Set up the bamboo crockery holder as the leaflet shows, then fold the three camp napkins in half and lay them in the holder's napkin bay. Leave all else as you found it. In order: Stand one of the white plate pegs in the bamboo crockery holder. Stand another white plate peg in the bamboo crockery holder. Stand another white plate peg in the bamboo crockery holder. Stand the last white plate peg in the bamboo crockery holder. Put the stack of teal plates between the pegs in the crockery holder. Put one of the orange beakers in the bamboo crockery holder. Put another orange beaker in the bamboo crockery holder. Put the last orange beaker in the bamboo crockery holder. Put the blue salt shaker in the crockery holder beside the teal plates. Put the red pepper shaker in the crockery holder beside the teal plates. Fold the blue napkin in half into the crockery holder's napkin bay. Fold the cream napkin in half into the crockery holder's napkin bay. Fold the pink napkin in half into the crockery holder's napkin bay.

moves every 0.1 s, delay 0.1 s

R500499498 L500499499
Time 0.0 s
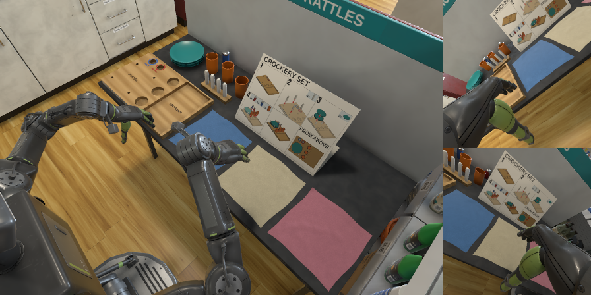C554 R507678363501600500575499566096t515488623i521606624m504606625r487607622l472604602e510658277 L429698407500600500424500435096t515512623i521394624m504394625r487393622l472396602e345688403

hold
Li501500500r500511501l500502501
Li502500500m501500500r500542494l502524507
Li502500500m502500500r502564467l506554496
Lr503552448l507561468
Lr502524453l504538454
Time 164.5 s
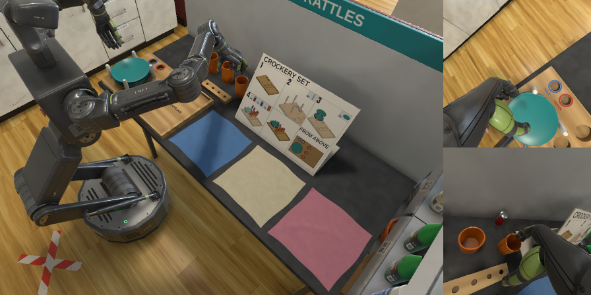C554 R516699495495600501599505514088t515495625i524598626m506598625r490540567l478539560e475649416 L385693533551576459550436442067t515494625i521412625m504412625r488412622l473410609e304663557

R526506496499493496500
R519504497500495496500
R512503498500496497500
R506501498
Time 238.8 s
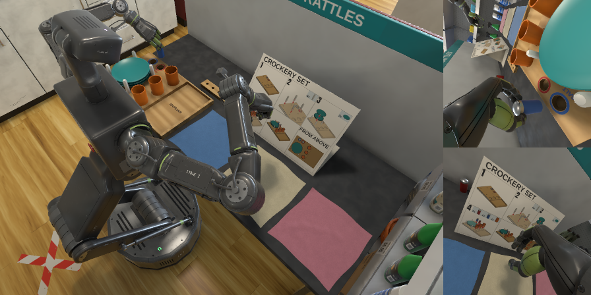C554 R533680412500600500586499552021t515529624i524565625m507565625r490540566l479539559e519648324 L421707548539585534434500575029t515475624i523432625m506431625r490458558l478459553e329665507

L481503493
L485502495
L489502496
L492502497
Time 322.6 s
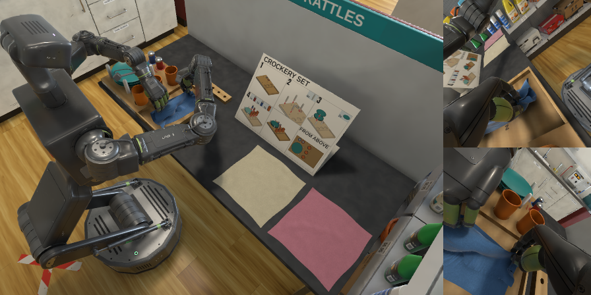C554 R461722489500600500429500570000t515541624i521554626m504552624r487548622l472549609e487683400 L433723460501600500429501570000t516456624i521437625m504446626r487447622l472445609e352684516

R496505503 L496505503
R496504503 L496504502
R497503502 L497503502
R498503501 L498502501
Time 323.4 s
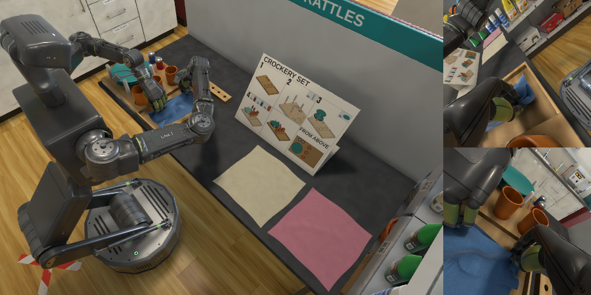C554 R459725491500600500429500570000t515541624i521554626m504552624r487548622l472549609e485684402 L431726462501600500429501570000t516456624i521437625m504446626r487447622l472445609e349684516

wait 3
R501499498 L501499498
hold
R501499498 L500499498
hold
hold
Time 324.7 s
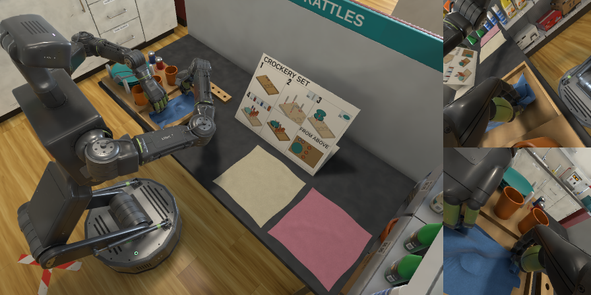C554 R460726490497600502429497570000t515540623i521555626m504555625r487552622l471554610e486686399 L432726461498600502429497570001t516457624i521437625m504444626r487443622l472442609e352684516

R501500497503500502500t500492501i500507500l501505499 L502501497503500503500m500494500r500494500l501493500
R501500497502501501500l501504499 Lt500504500
Lt500501500
Rl501502500
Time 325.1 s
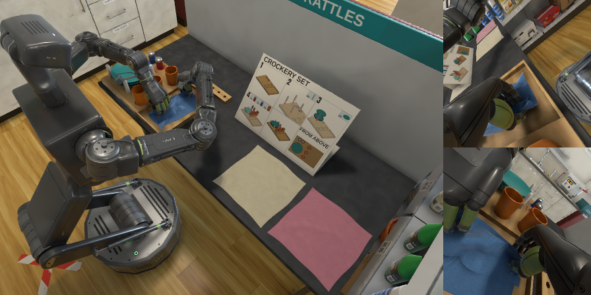C554 R461726489494600506430492571024t515527625i521566626m504566625r487566622l472567609e487688397 L432727461494600506429491570023t515472624i521434626m504434625r487434622l473432609e356684516

hold
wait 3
R500498499 L500498499
R500496499 L500496499
R500494499 L500494499
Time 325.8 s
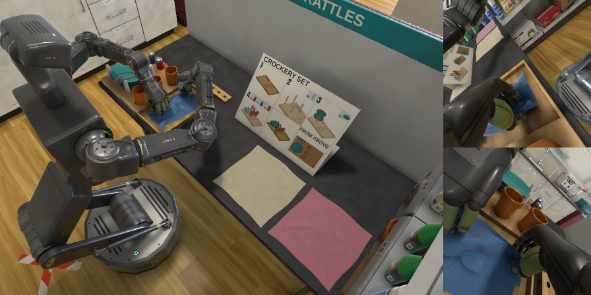C554 R461726489494600506430492571024t515527625i521566626m504566625r487566622l472568609e487688397 L432726461494600506429492570024t515473624i521434626m504434625r487434622l473432609e356684516

R500493499 L500494498
R500492498500499501500 L500492498501501500500
R500491498 L500491498
R500490499 L500490498
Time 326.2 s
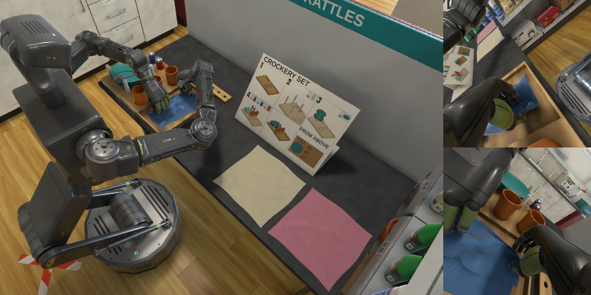C554 R461724489494600506429491570024t515527625i521566626m504566625r487566622l472568609e487687397 L432724461494600506430491570024t515473624i521434626m504434625r487434622l473432609e357683516

R500490499 L500490498
R500490499 L500490499
R500490499 L500490499
R500490499 L500490498
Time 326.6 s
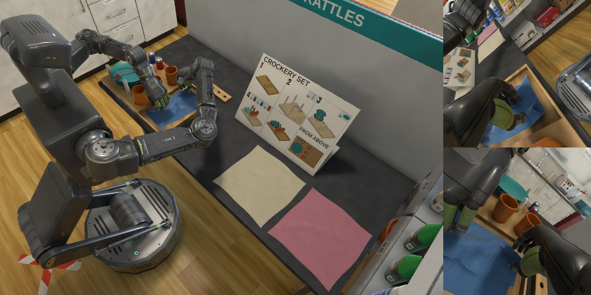C554 R461719489493600506429491570024t515527625i521566626m504566625r487566622l472568609e488685398 L432720461494600507430491571024t515473624i521434626m504434625r487434622l473432609e358681517

R501490499 L500491498
R501492499 L500493499
R500494499 L500494499
hold
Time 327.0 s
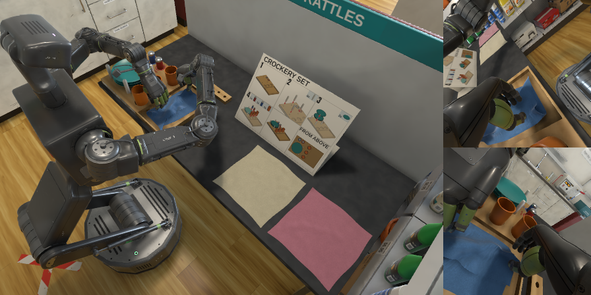C554 R461716489493600506429491570024t515527625i521566626m504566625r487566622l472568609e488683398 L432717460494600507430491571024t515473624i521434626m504434625r487434622l473432609e358679517

hold
hold
R501500497500500499500t500507499i500493499m500495500r500495500l500495500 L501500498t500495500i500506500m500505500r500506500l500505500
R502501496499500499500 L502502496
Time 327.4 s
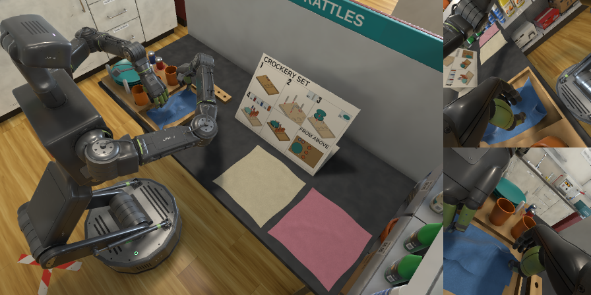C554 R461716489494600506429492570022t515528625i521565626m504565625r487565622l472567609e488683398 L433717460494600507430491571022t515472624i521435626m504435625r487435622l473433609e359679517

R505503496498500498500t500506500i500494500r500495500l500494500 L504503494t500495500i500507500m500505500r500506500
R506504496498500497500t500504500i500496500m500495500r500495500l500495500 L505504494t500495500i500505500m500505500r500504500l500505500
R506504495497500497500t500503500 L505505494t500496500
R506504495497500497500m500499500 L504505493499500499500t500498499i500503499m500501500
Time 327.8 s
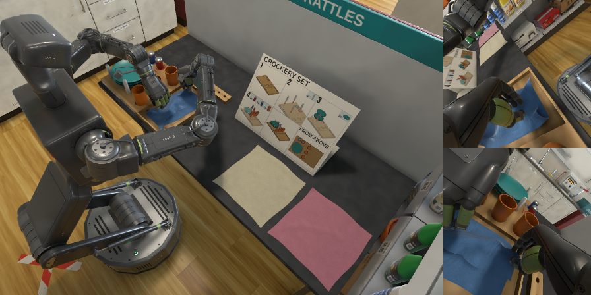C554 R463718488497600503429496570009t515535624i521558625m504560625r487559622l472561609e488683398 L434718459494600507430491571010t515466624i521442626m504441625r487441622l473438609e361680516

R505505495497500497500t501507498i500496499m500499499 L504505493t501494498i500504498m500502499
R505505495497500496500t500501500i500499500m500499500 L504505493t500499500i500500499m500501500
R505505495497500496500t500504499i500498500m500498500 L504505494i500498501
R505505496497500497500t500506498i500497499m500497500 L504505494e505501499
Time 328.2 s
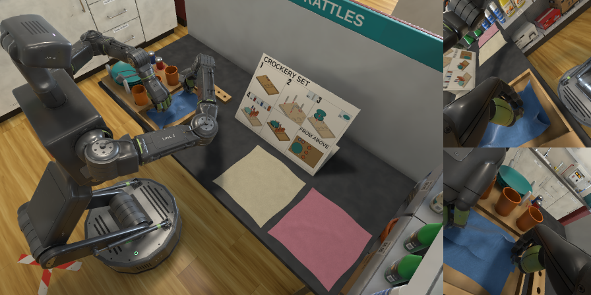C554 R466720486502600498429503570003t515539624i521555625m504558625r487557622l472560609e488682398 L436721456494600506430492571004t515462624i521445624m504443625r487442622l473440609e363682516

R504506496498500498500t500498501i500501500m500499500 L504506495e504501499
R503507496499500498500 L503507495
R502508497i500503501 L502508496
R502508498 L501508497
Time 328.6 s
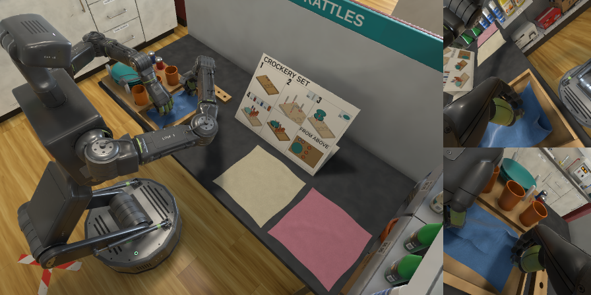C554 R468724485505600496429507570004t515537624i521556625m504556625r487557622l472560609e488682398 L438725454495600506430492571006t515464624i521443626m504443625r487442622l473440609e365683515

R501507498m500501500 L500508498
R500505499 L500506499
R500503499 L500504499
R500502499 L499503499
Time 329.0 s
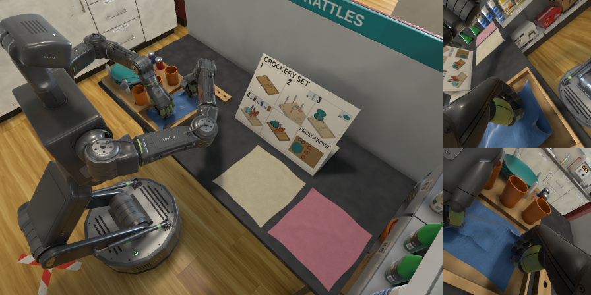C554 R469727484505600496429507570005t515537625i521557626m504557625r487557622l472560609e488684397 L438728454495600506430492571006t515464624i521443626m504443625r487442622l473440609e365685514

hold
R499500499
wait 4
R500500499 L500500499
hold
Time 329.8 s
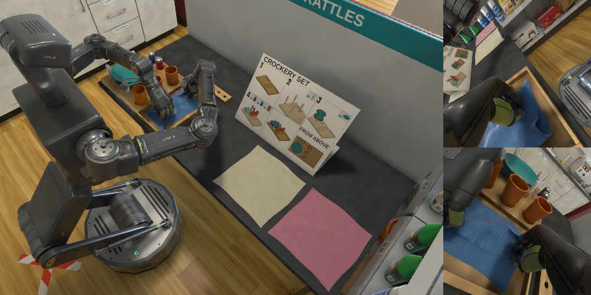C554 R468727484505600496429507570005t515537625i521557626m504557625r487557622l472560609e488684397 L438728454495600506430492571006t515464624i521443626m504443625r487442622l473440609e365685514

L500500499
R499500499 L500500499
hold
R500500498 L499500499
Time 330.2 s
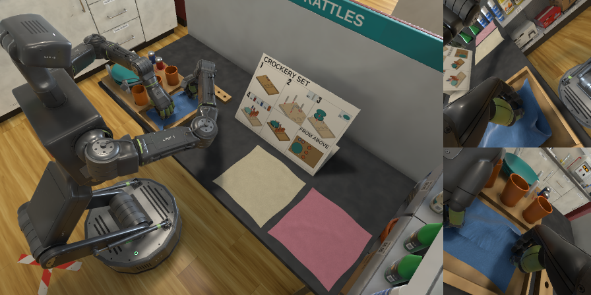C554 R468728485505600496429507570005t515537625i521557626m504557625r487557622l472560609e488684397 L438729454495600506430492571006t515464624i521443626m504443625r487442622l473440609e365686514

R500500498 L499500499
R500501499 L500501499
hold
L500500500
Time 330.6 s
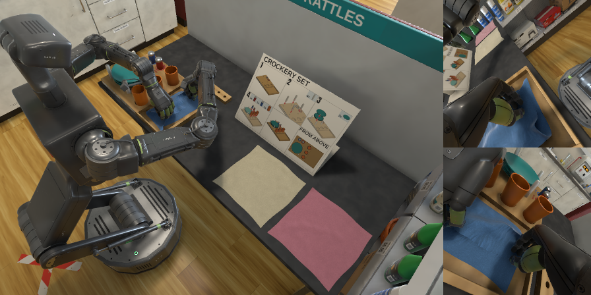C554 R469728484505600496429507570005t515537625i521557625m504557625r487557622l472560609e488685397 L438729454495600506430492571006t515464624i521443626m504443625r487442622l473440609e365686514

R499500499m500500501 L499500500
L499500499499499500500
hold
R500500499 L500500499500500500500i500500499
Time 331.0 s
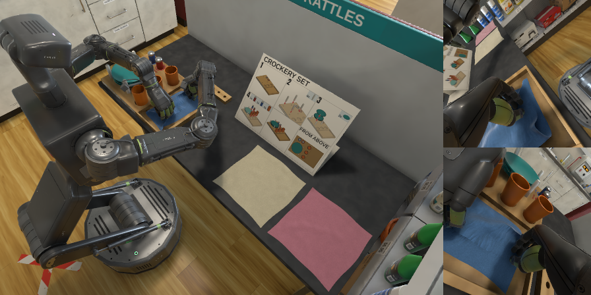C554 R468728484505600496429507570005t515537625i521557625m504556625r487557622l472560609e488685397 L438729454495600505429493570006t515464624i521443626m504443625r487442622l473440609e364686514

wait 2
Rm500501500
hold
Lm500499500
R500500498 Li500500501
R501500497i500501500 L500500499
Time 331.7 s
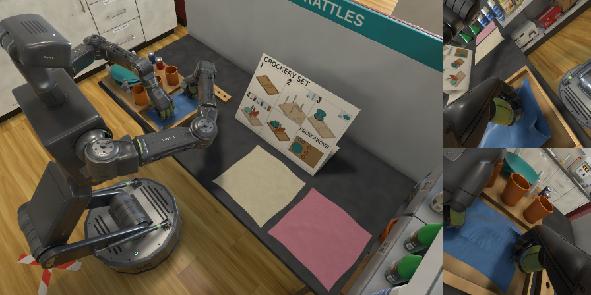C554 R468728484505600496429507570005t515537625i521557625m504557625r487557622l472560609e488685397 L438729454495600505429493570006t515464624i521443625m504443625r487442622l473440609e364686514

R502500497 L500500498
R502500497 L501500498
R502500496 L501500498
R502500496 L501500497
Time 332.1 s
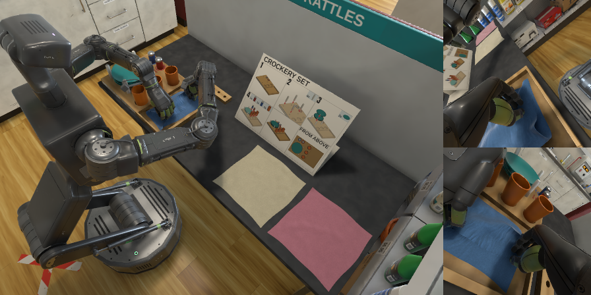C554 R469728484505600496429507570006t515537625i521557625m504557625r487557622l472560609e488685396 L438729454495600505429493571005t515464624i521445625m504443625r487442622l473440609e365686514

R502500496 L501500497
R502500496 L501500497i500498500
R502500496 Li500497500
R502500496 L501500498
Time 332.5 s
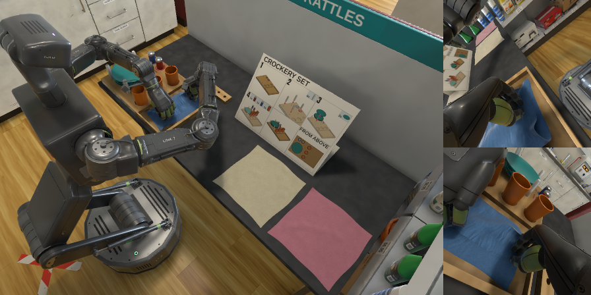C554 R470728483505600496429507570006t515537625i521557625m504557625r487557622l472560609e489685395 L439730453495600505429493571005t515464624i521445625m504443625r487442622l473440609e366687514

R502500496i500499500 L501500497i500497501m500500501
R502499496 L501500497
R502500496 L501500497i500497501
R502500496
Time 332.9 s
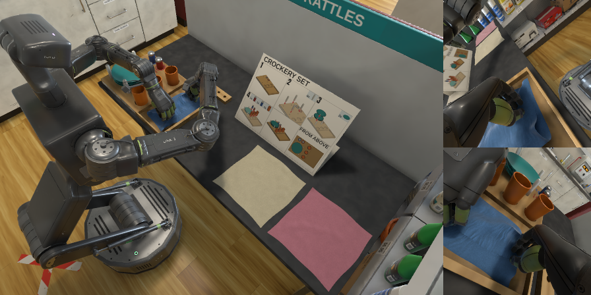C554 R471728482505600496429507570005t515537625i521557625m504557625r487557622l472560609e489685394 L439730452495600505429493570005t515464624i521444625m504444625r487442622l473440609e367687514

R502499496 L501500497
R502500497 Li501497501m500498501
R502500497 L501500497
hold
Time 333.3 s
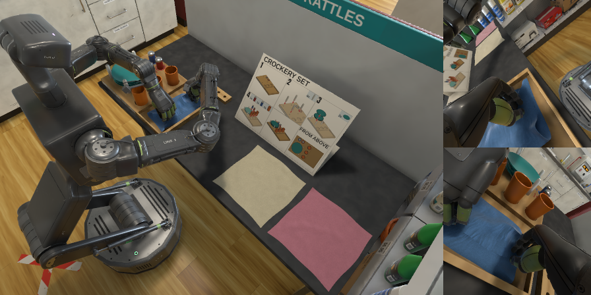C554 R472728481505600496429507570005t515537625i521557625m504557625r487557622l472560609e490685393 L440730452495600505429493570005t515464624i521443625m504444625r487442622l473440609e367687513

Li500497501
Lm500498500
hold
R500499499 L500499499m500498500
R500496499 L500497499m500498501
R500493499 L499493499i500498501m500500501
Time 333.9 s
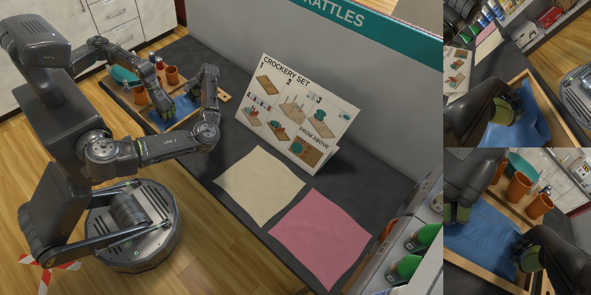C554 R472728480505600496429507570005t515537625i521557625m504557625r487557622l472560609e490685393 L440729451495600505429493570007t515464624i521442626m504442625r487442622l473440609e368687513

R499488500 L499488500i500500501m500501500
R497485500500500501500 L498485501i500502499
R492483502503500504500 L496484503501500500500i500503499
R487485505507500507500 L494485506502500501500
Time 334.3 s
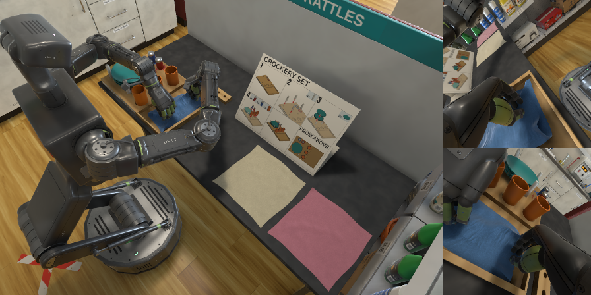C554 R472725480505600496429506570005t515537625i521557625m504557625r487557622l472560609e490684393 L440725452495600505429493571007t515464624i521441626m504442626r487442622l473440609e368685514

R484489507509500509500 L492488510502500502500
R483493508508501508500 L489491512502500502500
R482495510506500506500 L487495513503500503500
R481497512505500505500 L486497514504500504500
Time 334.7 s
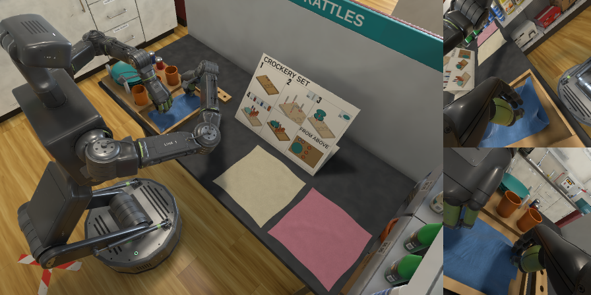C554 R465720484493600506430491571005t515537625i521556625m504557625r487557622l472560609e490687392 L437720456493599507429490570006t515464624i521443625m504443625r487442622l473440609e365681515

R484499511504500504500 L488498513504500503500
R487499509503500502500 L490499511503500502500
R490499506502500502500 L492499508502500502500
R493499504 L494499505
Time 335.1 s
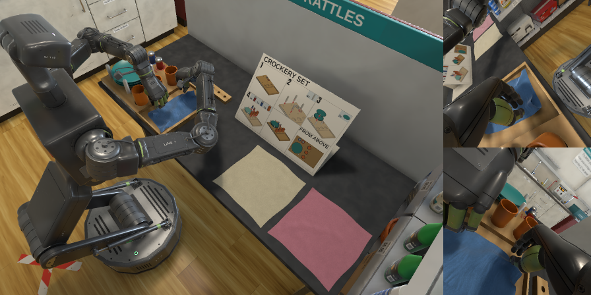C554 R457719489487598512430482569005t515537625i521556625m504557625r487557622l472560609e487690395 L431720462488598513430483569006t515464624i521443625m504443625r487442622l473440609e359679517

R497499501 L497499502501500501500
R499499500501500500500
hold
hold
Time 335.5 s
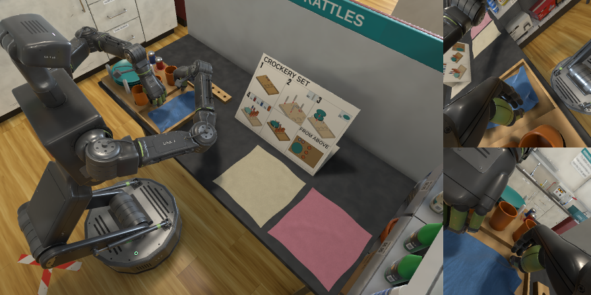C554 R456719490486598513430481569005t515537625i521556625m504557625r487557622l472560609e487690396 L429720464487598514430481569006t515464624i521443625m504443625r487442622l473440609e359679517

L500500499
R499501498 L500502499
R499503498 L500504498
R500505499 L500505498
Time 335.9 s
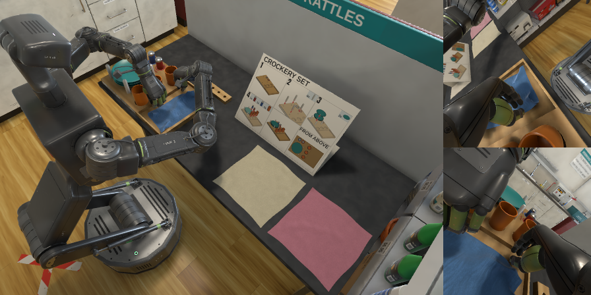C554 R456720490486598513430481569005t515537625i521556625m504557625r487557622l472560609e487691395 L430721464487598514430481569006t515464624i521443625m504443625r487442622l473440609e359679517

R500506499 L500506498
R500507498 L500507498
R501507496500500499500 L501507497499500500500
R502506495499500498500 L502507497499500499500
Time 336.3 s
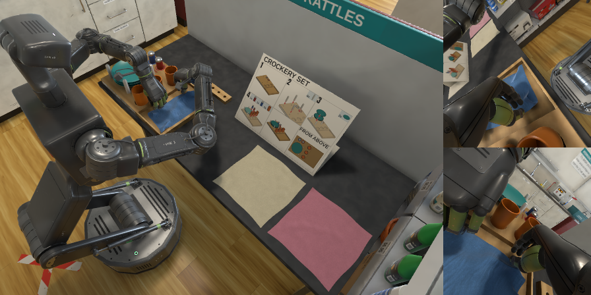C554 R456723490486598513430481569005t515537625i521556625m504557625r487557622l472560609e486692395 L430724463487598513430481569006t515464624i521443625m504443625r487442622l473440609e359681516

R503505495498500498500e503496497 L504506496499500498500
R504505494498500498500e503497498 L504505494498500498500
R505504494e502499497 L504503494498500498500
R505502494499500499500e502499496 L505502494498500498500
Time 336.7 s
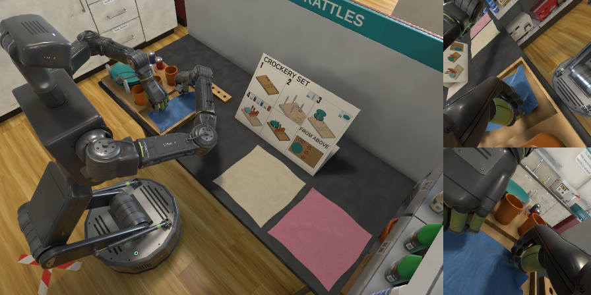C554 R458726488489599511430485570005t515537625i521556625m504557625r487557622l472560609e488692394 L431727461489599511430485570006t515464624i521443625m504443625r487442622l473440609e359683516

R506501493498500498500e502498497 L506502493
R506501493498500498500 L506502493499500499500
R506500493498500498500 L506500493498500498500
R505500493 L505500493498500498500
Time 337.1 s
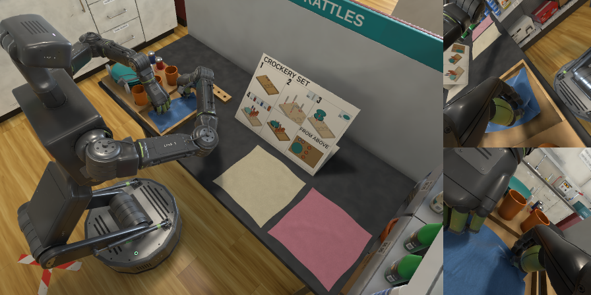C554 R461727486492599508430488570005t515537625i521557625m504557625r487557622l472560609e489691392 L434728459491599509430488570006t515464624i521443625m504443625r487442622l473440609e361685515

R504499494499500499500 L504500493499500498500
R504499494499500499500 L504500494
R503499495 L503499496499500499500
R502499497499500499500 L502499497
